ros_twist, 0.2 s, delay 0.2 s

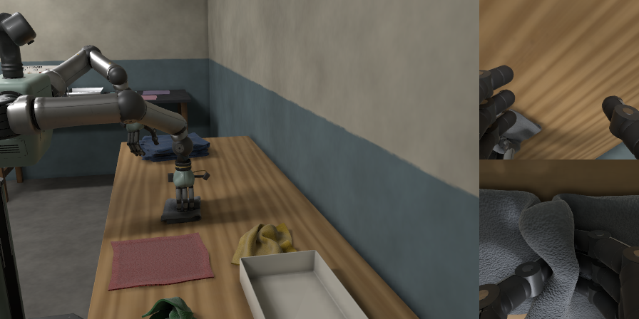R 586 -21 21, -1 -3 -100, 0 -100 3, 10, tips 0 -11 142, 23 14 145, 0 17 145, -23 14 145. L 459 275 180, 34 0 -94, 71 65 26, 79, tips 0 49 145, 23 -48 147, 0 -48 147, -23 -47 147. Base. Camera 488 -1581 674, 19 94 -29, 98 -19 0

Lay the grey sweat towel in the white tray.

right_twist: {linear: {x: -0.002, y: -0.003, z: 0.114}, angular: {x: 0.03, y: 0.01, z: 0.00}}
right_gripper: {position: 0.000}
right_thumb: {thumb_x: 0.000, thumb_y: 0.000, thumb_z: 0.000}
right_index: {index_x: 0.000, index_y: -0.006, index_z: 0.000}
right_middle: {middle_x: 0.000, middle_y: -0.005, middle_z: 0.001}
right_ring: {ring_x: 0.000, ring_y: -0.005, ring_z: 0.001}
left_twist: {linear: {x: 0.000, y: 0.000, z: 0.000}, angular: {x: 0.00, y: 0.00, z: 0.00}}
left_gripper: {position: 0.079}
left_thumb: {thumb_x: 0.000, thumb_y: 0.000, thumb_z: 0.000}
left_index: {index_x: 0.000, index_y: 0.000, index_z: 0.000}
left_middle: {middle_x: 0.000, middle_y: 0.000, middle_z: 0.000}
left_ring: {ring_x: 0.000, ring_y: 0.000, ring_z: 0.000}
cmd_vel: {linear: {x: 0.000, y: 0.000}, angular: {z: 0.00}}
